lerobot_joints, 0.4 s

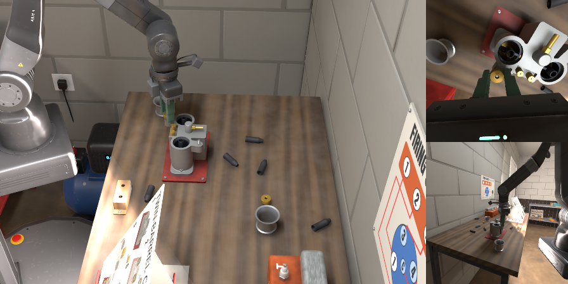R joints 13 29 104 0 47 162, 430 -150 108, 0 0 -100, 10 -100 0, 25. Torso joints 482. Base. Camera 117 -1260 1028, 28 69 -67, 93 -37 0
{"j1.pos": 12.5, "j2.pos": 28.7, "j3.pos": 104.2, "j4.pos": -0.2, "j5.pos": 47.0, "j6.pos": 162.1, "grip.pos": 22, "t1.pos": 481.9, "forward.pos": 0.0, "left.pos": 0.0, "turn_left.pos": 0.0}

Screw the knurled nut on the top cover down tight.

{"j1.pos": 12.5, "j2.pos": 28.8, "j3.pos": 104.2, "j4.pos": -0.2, "j5.pos": 47.0, "j6.pos": 168.1, "grip.pos": 36, "t1.pos": 481.8, "forward.pos": 0.1, "left.pos": 0.0, "turn_left.pos": 0.0}
